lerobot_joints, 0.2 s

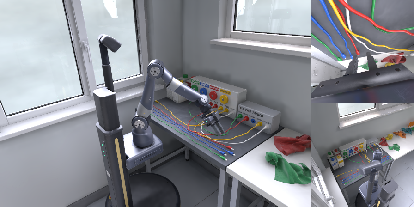R joints 44 24 99 -45 32 70, 365 -406 69, 11 -63 -77, 98 18 -1, 28. Torso joints 369. Base. Camera -579 -1112 812, 51 75 -42, 81 -59 -6
{"j1.pos": 43.6, "j2.pos": 23.9, "j3.pos": 98.9, "j4.pos": -45.5, "j5.pos": 32.0, "j6.pos": 69.8, "grip.pos": 26, "t1.pos": 368.9, "forward.pos": 0.0, "left.pos": 0.0, "turn_left.pos": 0.0}

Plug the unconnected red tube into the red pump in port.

{"j1.pos": 45.5, "j2.pos": 25.0, "j3.pos": 98.7, "j4.pos": -50.6, "j5.pos": 32.1, "j6.pos": 77.4, "grip.pos": 26, "t1.pos": 368.9, "forward.pos": 0.0, "left.pos": 0.0, "turn_left.pos": 0.0}
